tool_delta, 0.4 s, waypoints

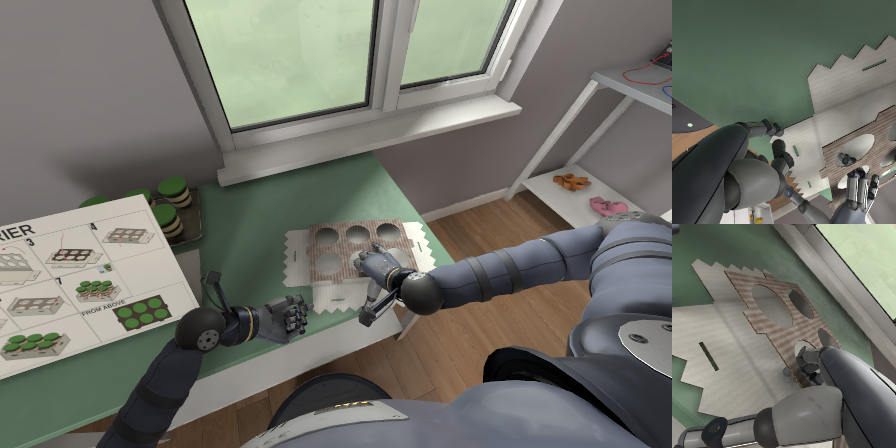R 90 614 282, 2 99 12, -50 -9 86, 96, tips 81 -14 103, 22 96 121, 2 99 125, -13 94 121, -41 122 86. L -51 547 210, 91 4 42, 3 -100 2, 0, tips 33 -78 95, 30 -117 118, 6 -40 64, -10 -38 59, -22 -37 55. Head -14 53. Camera 1365, 0 79 61, 100 0 0

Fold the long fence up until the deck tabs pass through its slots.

R499498512506501500499t500500500i500500500m509505501r501499502l506501500 L502503503496500499500t500500501i499509504m500500500r500500500l500500500
